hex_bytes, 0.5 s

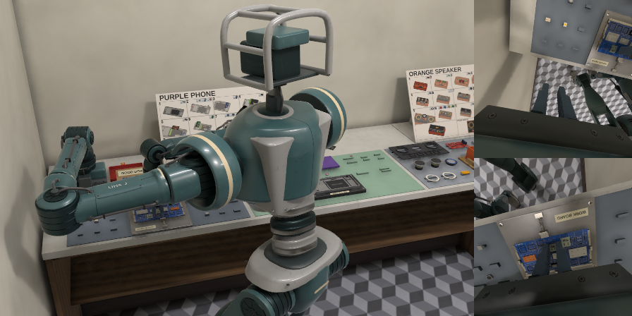R -245 917 1336, 0 100 0, -96 0 -27, 13. L -404 797 1178, 1 100 -1, 96 0 27, 18. Base. Camera 953, 0 48 88, 100 -1 0

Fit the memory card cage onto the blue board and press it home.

8068008768087E2801E77800800800800800800D56800800800
